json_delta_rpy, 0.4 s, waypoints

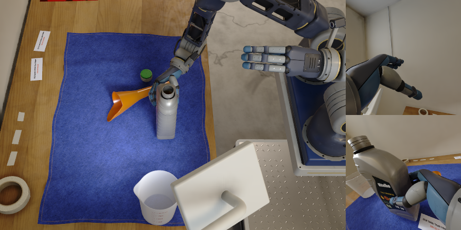R 680 -22 128, -9 91 -40, 100 10 -1, 54, tips 13 9 105, 17 75 107, 3 75 105, -11 75 102. L 525 216 631, 83 -40 -39, -56 -53 -64, 81, tips 13 11 103, 18 -88 105, 4 -90 105, -11 -90 102. Camera 732 769 1250, -5 -55 -83, -100 2 5

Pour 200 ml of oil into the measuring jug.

{"right": {"position": {"x": 11.0, "y": 49.7, "z": 40.0}, "rotation": {"roll": -7.6, "pitch": -1.0, "yaw": -1.8}, "grip": 0.49, "thumb": {"thumb_x": 5.2, "thumb_y": 50.2, "thumb_z": -21.7}, "index": {"index_x": -0.1, "index_y": -26.9, "index_z": -2.6}, "middle": {"middle_x": 0.9, "middle_y": -20.3, "middle_z": -3.8}, "ring": {"ring_x": 0.5, "ring_y": -8.1, "ring_z": -0.1}}, "left": {"position": {"x": 0.2, "y": 0.6, "z": -0.9}, "rotation": {"roll": -0.2, "pitch": 0.4, "yaw": -0.5}, "thumb": {"thumb_x": -0.1, "thumb_y": 0.4, "thumb_z": 0.1}, "index": {"index_x": 0.0, "index_y": -0.7, "index_z": 0.0}, "middle": {"middle_x": -0.2, "middle_y": -0.6, "middle_z": -0.1}, "ring": {"ring_x": 0.0, "ring_y": 0.6, "ring_z": 0.1}}}
